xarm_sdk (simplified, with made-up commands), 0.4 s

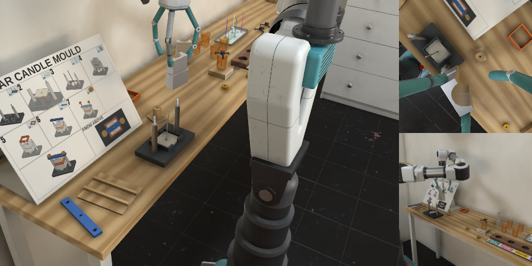R 401 -184 241, 1 -1 -100, 35 -94 1, 72, tips 0 -38 200, 42 24 200, -34 20 200. Base. Camera -131 678 718, 36 -72 -59, -87 -49 6
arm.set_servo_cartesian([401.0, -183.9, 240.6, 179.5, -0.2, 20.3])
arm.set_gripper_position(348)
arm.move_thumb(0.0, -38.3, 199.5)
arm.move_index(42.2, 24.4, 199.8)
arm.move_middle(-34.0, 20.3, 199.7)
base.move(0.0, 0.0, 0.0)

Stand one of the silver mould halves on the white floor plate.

arm.set_servo_cartesian([368.4, -97.2, 251.4, 179.1, 0.3, 29.6])
arm.set_gripper_position(277)
arm.move_thumb(0.0, -29.2, 197.4)
arm.move_index(41.9, 23.9, 199.8)
arm.move_middle(-23.7, 7.2, 196.9)
base.move(0.1, 0.0, 0.0)
